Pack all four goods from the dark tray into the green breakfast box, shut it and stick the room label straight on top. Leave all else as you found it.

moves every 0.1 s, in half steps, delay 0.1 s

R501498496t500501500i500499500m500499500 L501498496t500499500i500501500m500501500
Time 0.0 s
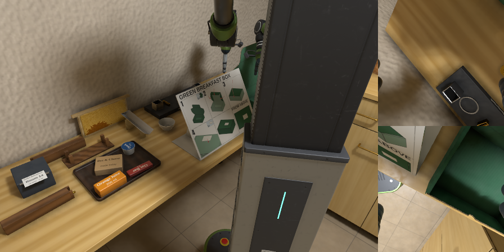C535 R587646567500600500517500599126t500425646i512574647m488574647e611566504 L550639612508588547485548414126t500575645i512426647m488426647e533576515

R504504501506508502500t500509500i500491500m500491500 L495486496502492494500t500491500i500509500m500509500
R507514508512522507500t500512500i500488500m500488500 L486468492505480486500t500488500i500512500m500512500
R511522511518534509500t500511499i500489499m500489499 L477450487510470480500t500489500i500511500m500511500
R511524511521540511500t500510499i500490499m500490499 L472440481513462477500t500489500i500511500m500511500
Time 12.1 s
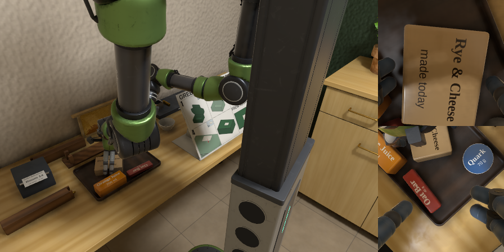C535 R450663474469595492492505600064t500459646i512540646m488540647e540601452 L416693464480598496480500598100t500559646i512442647m488442647e468597383

hold
Lt500496500i500504500m500504500
Lt500489500i500511500m500511500
Lt500489500i500511500m500511500
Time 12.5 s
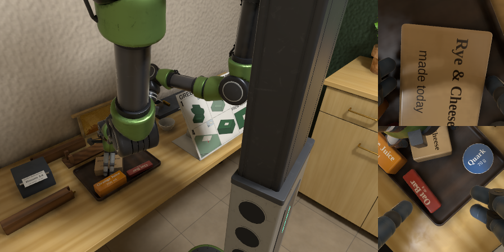C535 R450663474469595492492505600064t500459646i512540646m488540647e540601452 L416694464480598496480500598096t500557646i512444647m488444647e467597383

Lt500489500i500511500m500511500
Lt500500499i500499500m500499500
Lt500494500i500504500m500504500
Lt500488500i500509500m500509500
Lt500484500i500512500m500512500
hold
L502500498t500483498i500514499m500514499
L502498498
L502486498t500484499
L502470498
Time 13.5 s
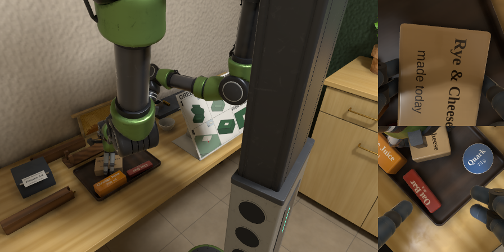C535 R450663474469595492492505600064t500459646i512540646m488540647e540601452 L417694464480598496480500598079t500548645i512452647m488452647e467597383

L500440500
L500414498
L498398489500504500500
L500398475500508500500
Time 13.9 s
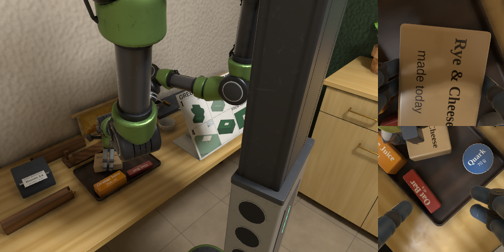C535 R450663474469595492492505600064t500459646i512540646m488540647e540601452 L417686464480598496480500598079t500548645i512452647m488452647e470598378

L497410450500518500500
R497500493500498500500 L494422427500526500500
R482508469501486504500 L492436402500536500500
R462518442501470506500 L490446385500544500500
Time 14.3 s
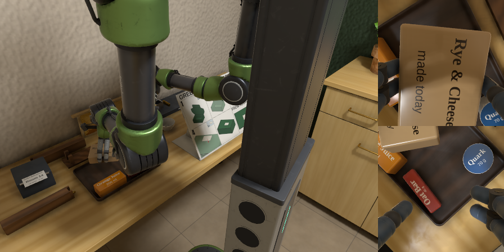C535 R450663473469595492491505599064t500459646i512540646m488540647e540601452 L416672457480598498490500599079t500548645i512452647m488452647e475600367

R447526420500458510500 L490452375500548500500
R439530410499452512500 L488456372500550500500
R437530408499450512500 L488456372500550500500
R436530405499448512500 L488456372500550500500
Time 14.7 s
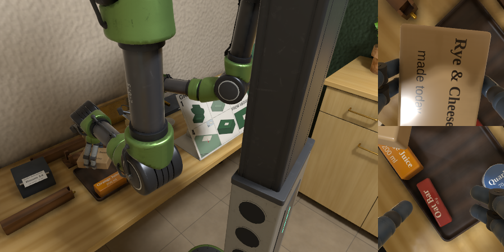C535 R442667462467593485470504595064t500459646i512540646m488540647e533600454 L414664438480598503515500599079t500548645i512452647m488452647e484601356

R436530405499448512500 L490456373500550500500
R436532405497448512500 L491456371500550500500
R438530406497450512500 L489456370498550500500
R441528410497452512500 L489458376498548500500
